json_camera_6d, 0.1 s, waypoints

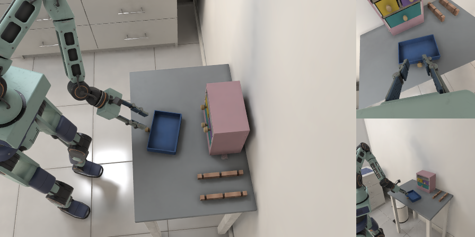R -144 4 1335, 71 38 60, -10 89 -44, 44. Base. Camera 2073, -1 -44 -90
{"arm": {"position": [-0.144, 0.004, 1.335], "rotation": [0.702, -0.254, -0.665, -0.096, 0.891, -0.443], "gripper": 0.044}, "base": [0.000, 0.000, 0.000]}

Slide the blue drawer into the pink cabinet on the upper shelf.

{"arm": {"position": [-0.171, 0.013, 1.349], "rotation": [0.695, -0.224, -0.683, -0.153, 0.882, -0.445], "gripper": 0.044}, "base": [0.000, 0.000, 0.000]}
